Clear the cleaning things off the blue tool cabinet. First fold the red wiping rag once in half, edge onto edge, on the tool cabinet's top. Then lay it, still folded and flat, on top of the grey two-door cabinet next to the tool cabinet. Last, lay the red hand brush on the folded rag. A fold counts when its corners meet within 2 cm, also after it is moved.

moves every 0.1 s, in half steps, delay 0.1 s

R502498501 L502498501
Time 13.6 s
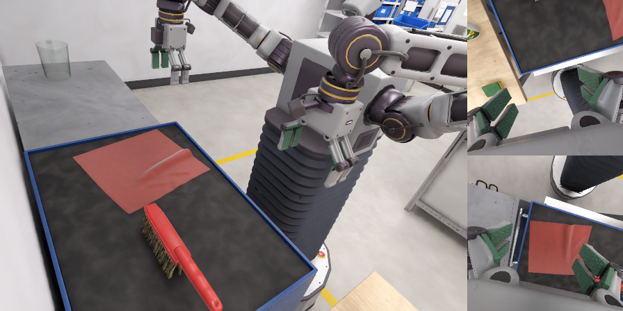C535 R467582453500600500558500419112e486540551 L551581362501600500441501581112e653524364

hold
L504498501
L506496499
L508496496
L509494495499498502500
L512496491
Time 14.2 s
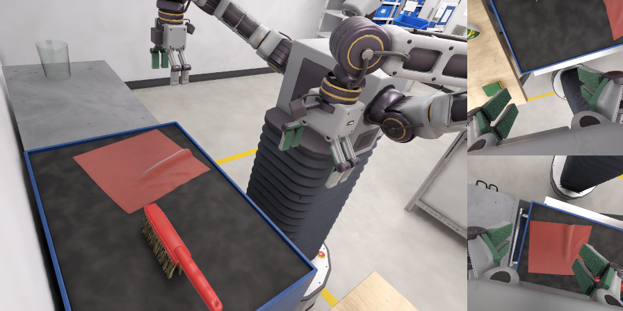C535 R467582453500600500558500419112e486540551 L552581362501600500441501581112e654524363

L513494490e506500502
L515494487502498501500e510500503
L518494486500496503500e513500503
L522496484e516504500
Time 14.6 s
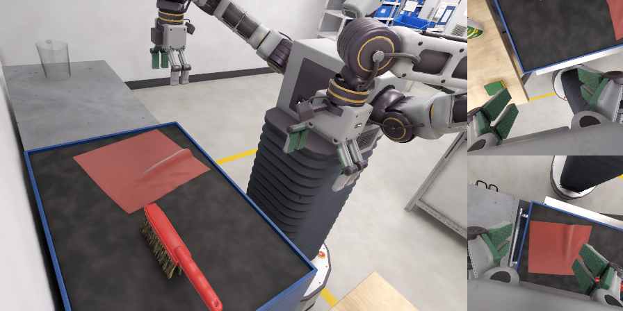C535 R467582453501600500558500419112e486540551 L555580359500600500440500580112e657525364

L522494484499498502500e516506500
L524496483500498503500e516508500
L525496481500496503500e519508502
L528496481e520508500
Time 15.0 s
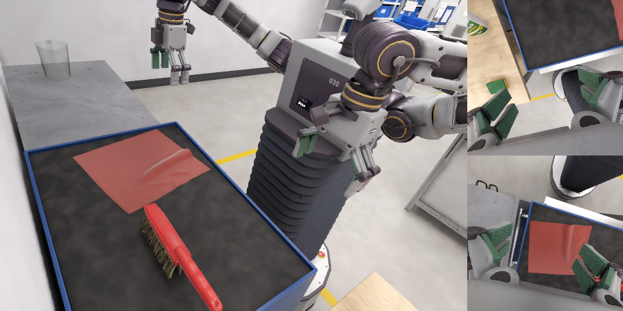C535 R467582453500600500558500419112e486540551 L559580355498600500439498579112e663527364

L530496481502496501500e520510500
L530498481500496503500e523510500
L530500481502498504500e526514500
L532500482502498504500e524514501
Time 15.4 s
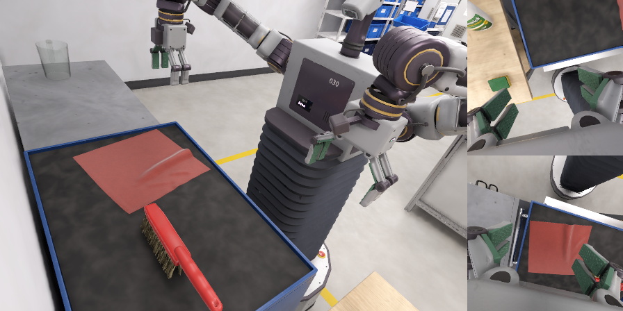C535 R467582453501600500558500419112e486540551 L565580351496600501436497577112e669530364

L532502482503498502500e524516501
L532504485503498502500e524520499
L532506485502498504500e524522499
L531508486502498504500e526524500
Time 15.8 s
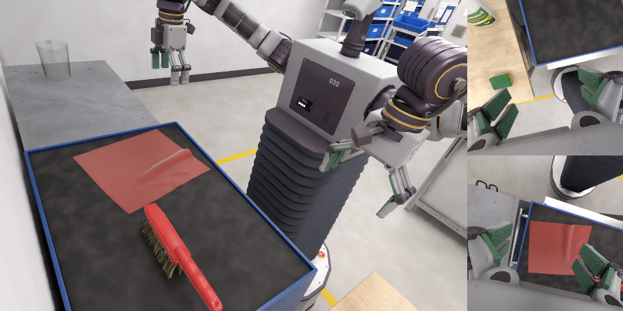C535 R467582453501600500558500419112e486540551 L572581347493600504436493576112e676536364

L530510488505500504500e524524499
R502496504 L527510491505502504500e522526497
L526512493505502504500e522528497
L525516494505502504500e521532496
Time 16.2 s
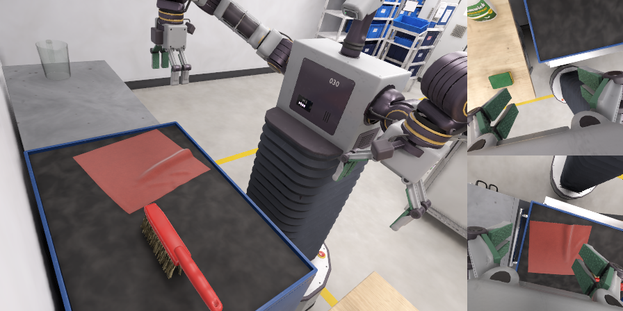C535 R467582453500600500558500419112e486540551 L577584344489599506436488576112e682543363

L522516497506504505500e520530498
L520518500505504507500e518534496
L515520504505506507500e515536494
L512520507506508505500e512540491
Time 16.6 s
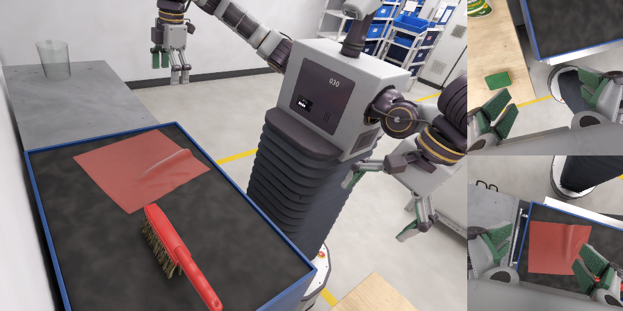C535 R467582453500600500558500419112e486540551 L582588343485598511439482577112e687551363

L508522509506508505500e505536491
L506524512506508505500e505540491
L500522516506510505500e503540490
L498522519505512507500e497544488
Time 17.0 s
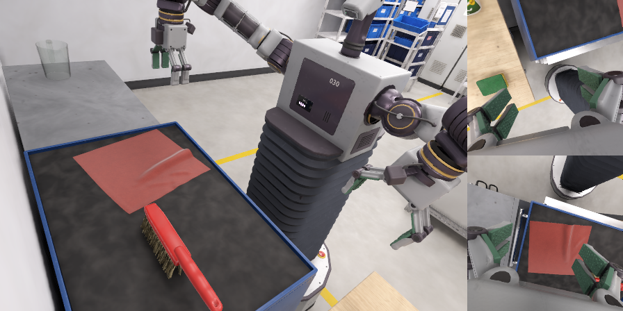C535 R467582453500600500558500419112e486540551 L583593344482597517444476579112e688560361

L494522521505514507500e495546486
L490522525505514507500e490546484
L488520529505516507500e486552482
L484518530505518507500e480554480
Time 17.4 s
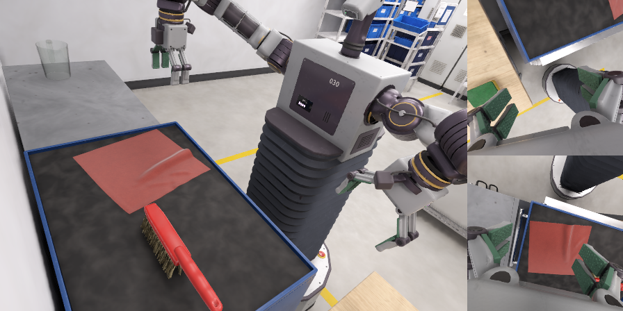C535 R467581453500600500558500419112e486540551 L580598348479595523454470583112e688568359

L480518532503518505500e474554477
R500498503 L477516536503518505500e470550479
L475514539502520507500e469550481
Re499500494 L474510540501522506500e465544480
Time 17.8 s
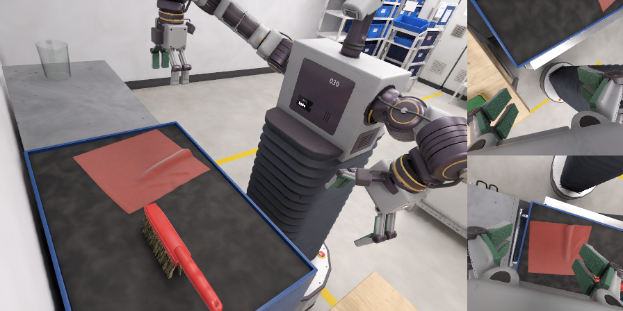C535 R467582453500600500558500419112e486540551 L576603355479593528467466588112e683577355

L472510542501522506500e460540479
L467508548498526506500e453538476
L466506550498526506500e452532477
L471504546499524504500e456524481
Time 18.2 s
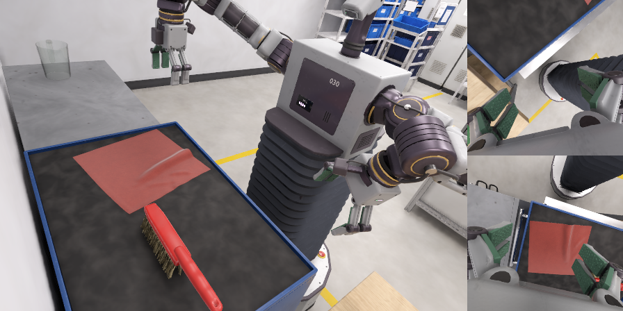C535 R467582453500600500558500419112e486540551 L569605363480593532483465592112e676583351

L471502546498522503500e454520481
L473502547495524503500e451518482
L475500549495524503500e450514483
L476500547495524503500e448510485
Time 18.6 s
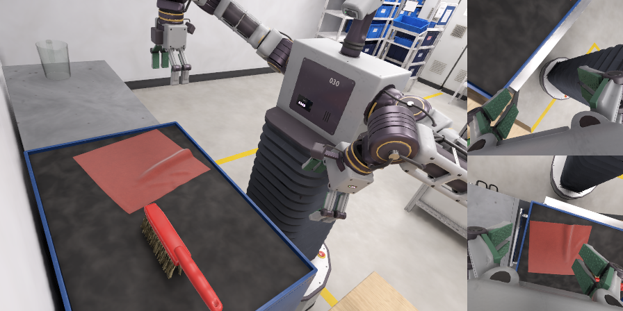C535 R467582453500600500558500419112e486540551 L563606372483593533500467594112e666586348

L477498546495524503500e450504486
L480498545493524502500e454502487
L480498545493522502500e453498489
L481496544490522503500e452492490
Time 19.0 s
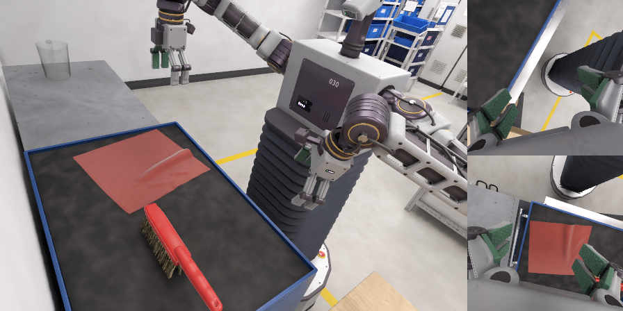C535 R467582453500600500558500419112e486539551 L558607381488594531517471594112e657586345

L484498543490522503500e451494492
L486496540492522501500e456494491
L488498539492520501500e454490494
L490498535489520501500e455486495
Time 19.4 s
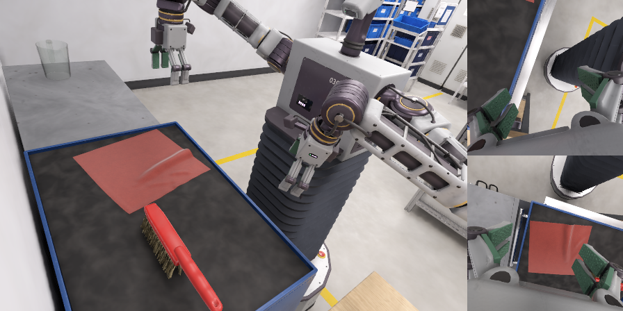C535 R467582454500600500558500419112e486540551 L554607390491596527532477592112e648584344

L491496534489520501500e457482497
L494500533490518500500e458484498
L494496531490518500500e464480497
L496498528490516500500e468480498
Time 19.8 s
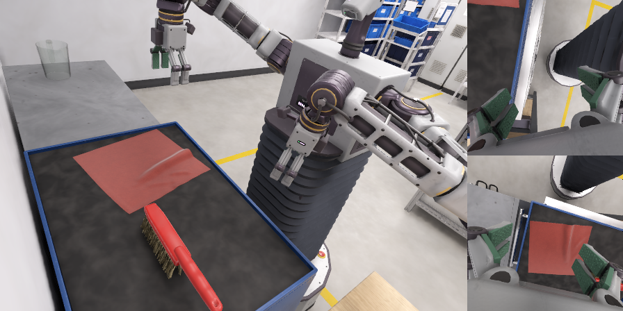C535 R467582453500600500558500419112e486540551 L552607396495598520545484588112e641580343

L496500525490516500500e466484498
L497500523490516500500e468482503
L498498522490514500500e474480500
L500500520490512500500e473484502
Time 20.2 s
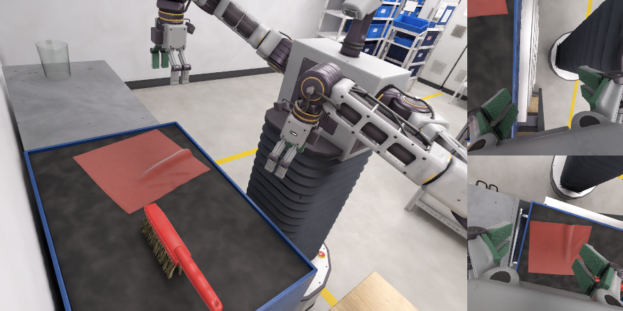C535 R467582454500600500558500419112e486540551 L551607401497599513555491583112e635576343

L499498517491512498500e473484502
L500500516491510498500e479482501
L501498511493510499500e482482504
L501498511493508499500e483488502
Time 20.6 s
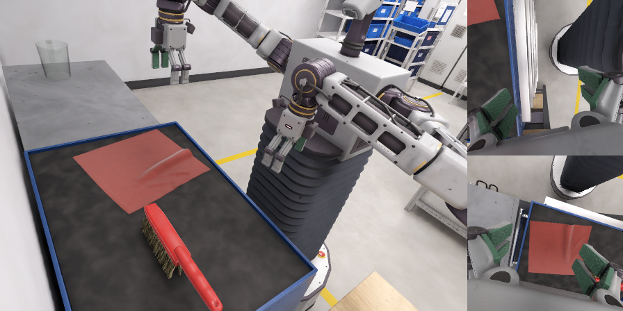C535 R467582454500600500558500419112e486540551 L551608405499600507561495579112e631572344

L501500511493508499500e483490502
L501498508493506499500e486488502
L502498507496506499500
L502498507496504499500
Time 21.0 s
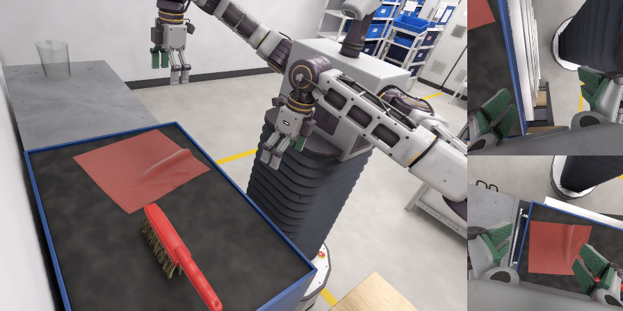C535 R467582454501600500558500419112e486540551 L551608406500600502565499576112e628570344

L502500504497504500500
L502498504497502500500e493492502
hold
hold
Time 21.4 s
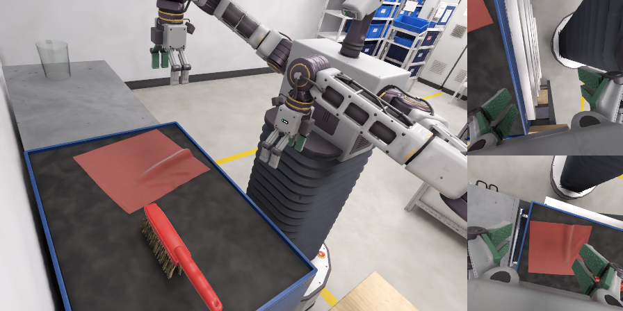C535 R467582453500600500558500419112e486540551 L550608407500600500567500574112e627569344

L503498500500502500500
hold
L502498501
hold
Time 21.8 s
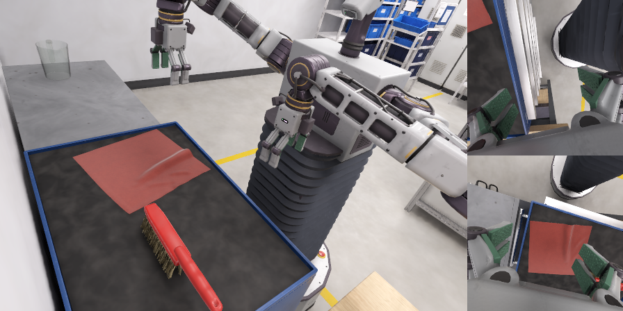C535 R467582454500600500558500419112e486540551 L551608407500600500568500573112e627569344

R500502503500508500489 L493498505500500500489
R498514506500522500500 L478498508
R495526509500534500478 L462498516500500500478
R494534511500538500500 L448500521
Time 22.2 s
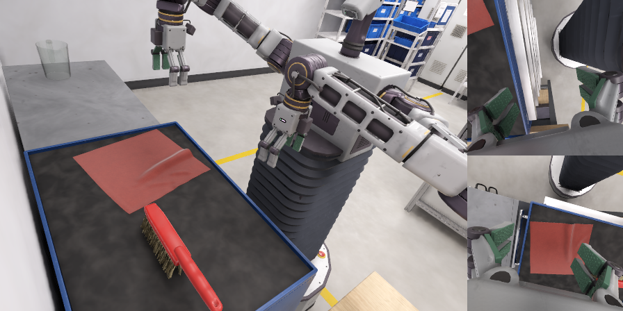C535 R467584454501600501550500413098e486541552 L547608408500600500568500573099e622568345

R493538509499538502486 L443500524500500500486
R491540511499538502500 L442500523
R494538511500536500485 L442498523499498502485
R495536509500536500500e499506504 L442498523e443492521
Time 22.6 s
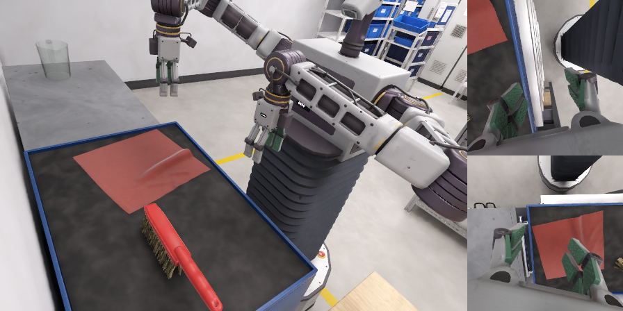C535 R464593456500600500524500403076e485543555 L535609412501600500568499574076e608568349

R495538509500538500485e499504504 L442500523500500503485e446492524
R495538509500538500500 L443500521
R497538508500538500485 L444502522502500501485
R497540508500536500500 L444502522
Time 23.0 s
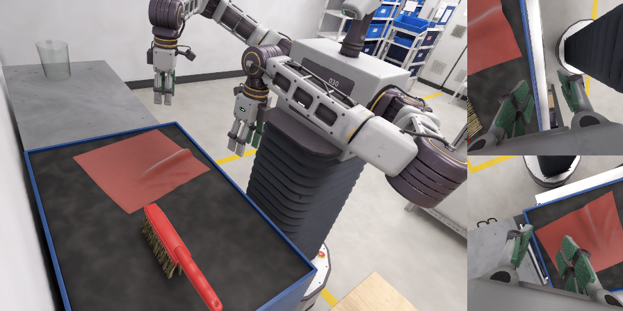C535 R463601458501600500497500400053e485545556 L522609417500600500567500574053e597567354

R498540506499536502486 L443504521499500502486
R499540504499538502500 L443506521499500502500
R500540503500538500486 L446514521502500501486
R500540503500536500500e497504495 L448522521
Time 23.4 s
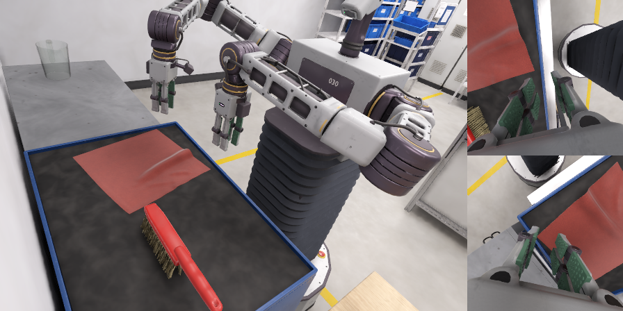C535 R462610459500600500470500405031e484547557 L510611422501600500567500574031e586567361

R502538501500536500500 L455530515
R503536502500538500500 L465534513
R503532502500538500500 L475536509
R502524501499538502500 L483532505e487512510
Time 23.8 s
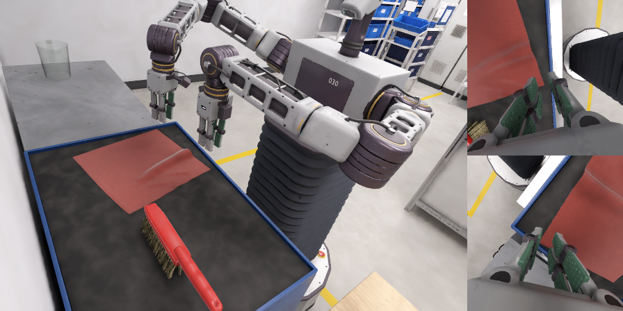C535 R462619459501600500446501416022e483548557 L500618425501600500567499574022e580571365

R503514500499528502500 L492520504499500502500e492506507
R503504500500514500500 L498506503e492502507
R504498501500504500500 Le499500502
hold
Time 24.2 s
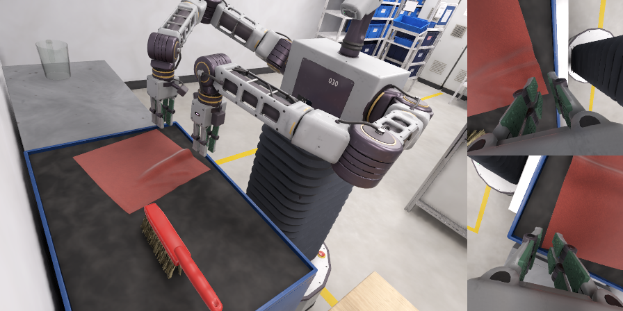C535 R461622460500600500432500426022e483549557 L498622426500600500567500574022e579571366

R503496500 L504498498
hold
hold
R506494499 L504496498
R506492499 L507494498
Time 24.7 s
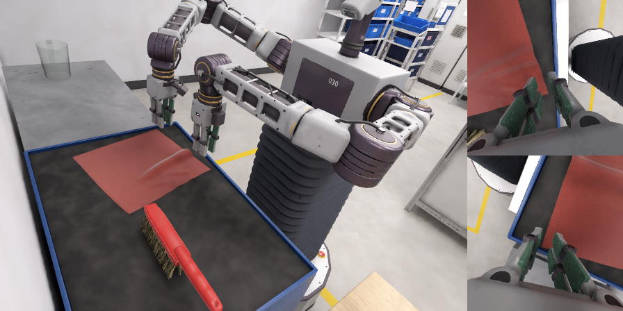C535 R461622460500600500432500426022e483549557 L498622426500600500567500574022e579571366

hold
hold
hold
R498516496 L499516492
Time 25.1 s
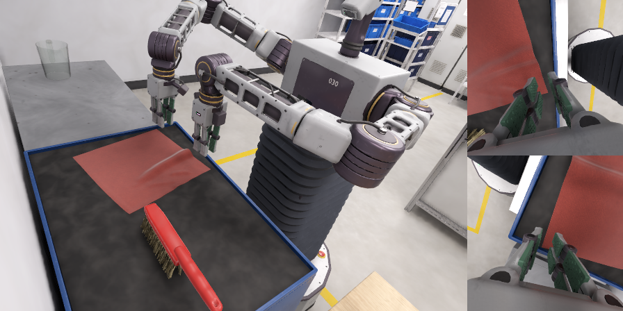C535 R462621459500600500432500426022e483549557 L499622425500600500567500574022e580571366

R496536492 L497534485
R496548492e490512480 L497546485
R498544496e492508484 L499544492
R501534498 L501534498
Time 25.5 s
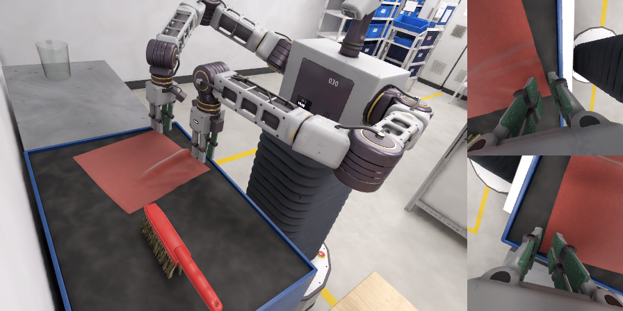C535 R460629458500600500432500426022e482551554 L498629423501600500567500574022e580575365

R504522501 L504522501
R506516502 L504510501
hold
hold
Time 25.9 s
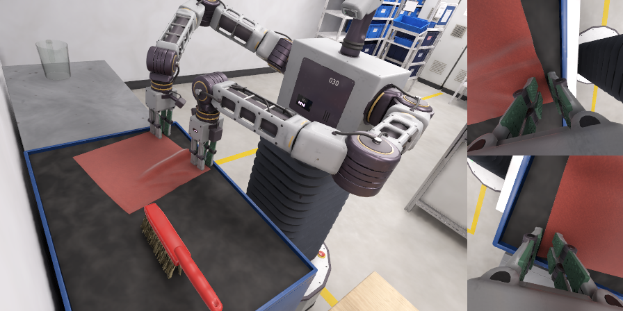C535 R460631458499600499432498426022e482551554 L498633423500600500567500574022e580576365

R501510498502500497495 L497502495500500500495
R498506496502500497490 L495504491500500500490
R495504491 L493502489
R496504492 L495502491
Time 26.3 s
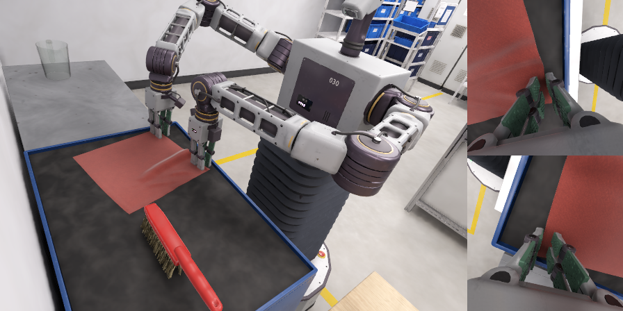C535 R459631457499600499432499427012e481551553 L497633422500600499567500574012e580576365

R498504496501500498494 L498502493502500501494
R501504498501500498494 L501502496502500501494
hold
hold
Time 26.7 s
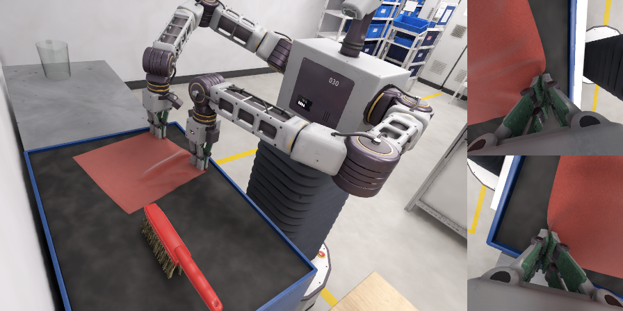C535 R458632456500600500432500427003e481551552 L496633421500600500567500574003e580576365

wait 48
R504486501 L503484500
R503468500 L501466498
R500440497 L500440497
R499424494 L499426494
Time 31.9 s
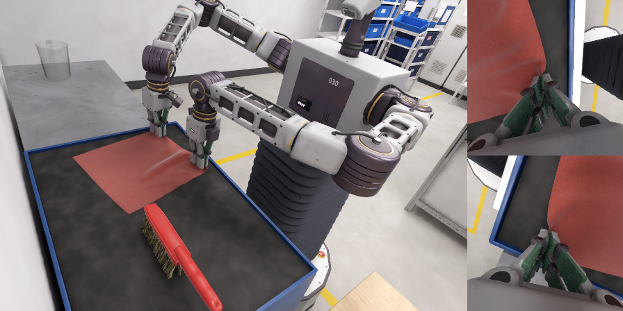C535 R458628456500600500432500427003e482550552 L496629421500600500567500574003e580574365

R494420488e507474485 L495420491e493464509
R488424483e507472475 L490424484e493464512
R486434482 L486434482e489470514
R488446483 L488446483
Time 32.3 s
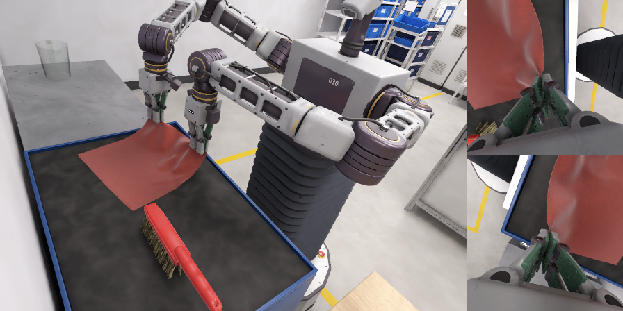C535 R456612454500600500432500426003e483544550 L494614418500600500567500574003e579567367

R493466489 L493466489
hold
hold
hold
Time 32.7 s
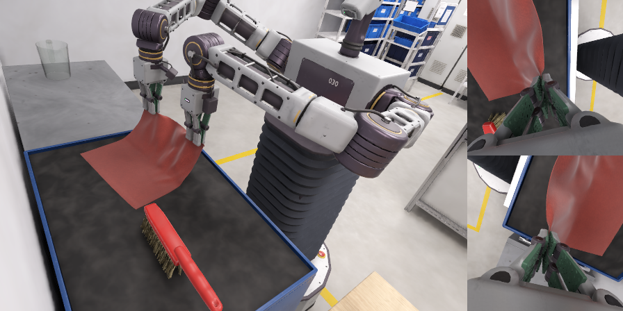C535 R454607452500600500432500426003e483543548 L492609416500600500567500574003e579565367

hold
hold
hold
R504498501
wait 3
R481506475 L483508474
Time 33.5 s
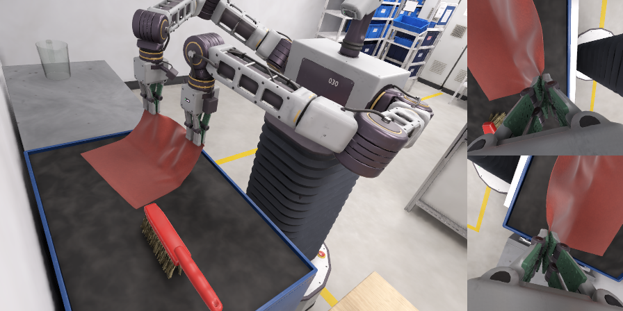C535 R454607452500600500432500426003e483543548 L492609416500600500567500574003e579565367

R458514450 L461516449
R442508432499500502500 L445508431499500502500
R437494428496500505500 L440494428498502503500
R437492428494500508500e499510413 L439492429493502505500e475490529
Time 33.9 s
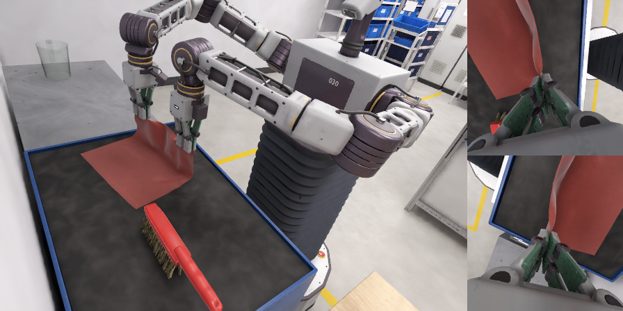C535 R445609442500600500432500426003e482545534 L483611406500600500567500574003e576567370

R440502430491502508500e499516413 L440502430491500508500e474494530
R442518434491502508500 L442516432490500510500e475504529
R443530437491500508500 L445528434493500509500
R450544443493500509500 L450542443494500508500
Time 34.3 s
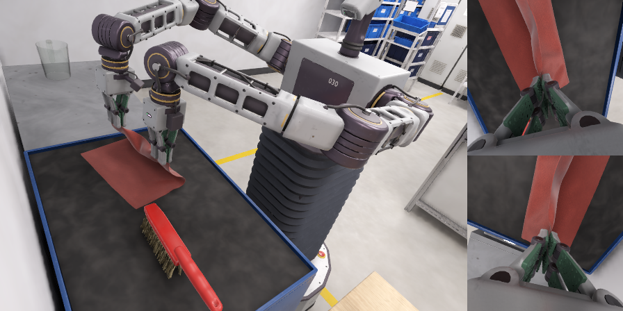C535 R432611427496600495432493427003e482550518 L470613392496600495568507573003e571567375

R459552452494500508500 L460552451494500508500
R470554464 L470556464
R480554477 L481554475
R490550487 L490550487
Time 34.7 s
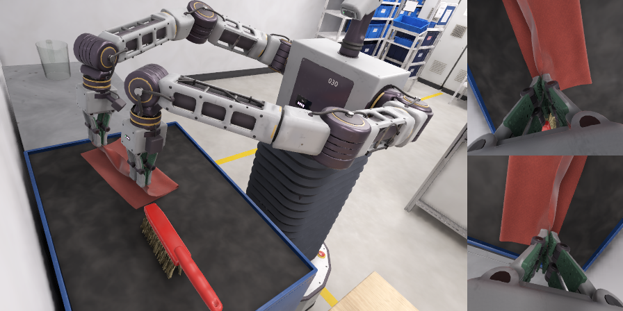C535 R424622418493599492432489427003e482558508 L462624382493599492568511573003e567572379

R495544493 L495544493
R497526495498500503500 L497526495
R497508495498500503511 L496506492498500503511
R493494489498502503500 L494494488
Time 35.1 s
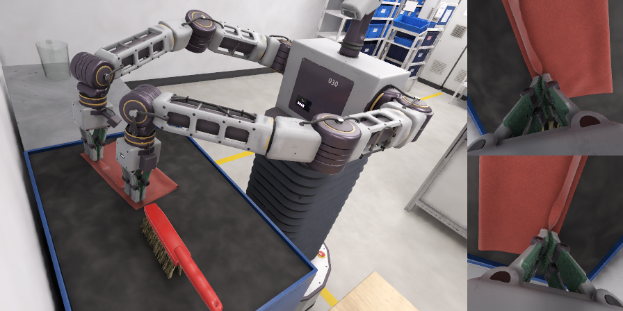C535 R422630416492599491432488427004e482562506 L460632380492599491568512573003e566576380

R491490485498500503517 L491490485498500503520
R486490482498500503500 L486492482496500505500
R483492479496500505500 L484492482495500503500
R483494479493500505500 L483494479493500505500
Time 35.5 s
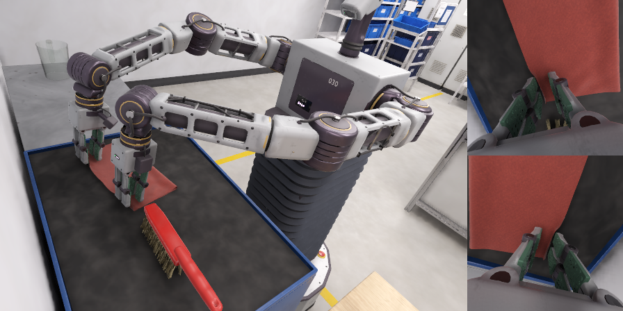C535 R418629413490599489432485428025e484564501 L457631377490599489567515572024e564575384

R485494480493500505500 L484492478493500505500
R490482487 L490482484
R498468493499502502500 L498466493
R505456504500514500503 L509436505e497470513
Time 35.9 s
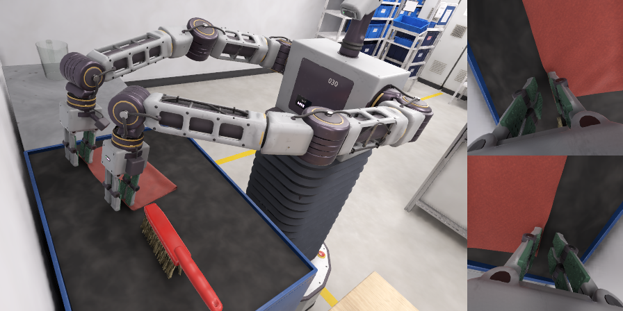C535 R415627409488598486433481428025e485565497 L453629373488598486567518572024e562574387

R513452510500526497509 L520412513e506456499
R516456512499532494500 L532394517
R514464511498532493500 L543398516503500500500
R511472509498530493500 L559414508504500498500
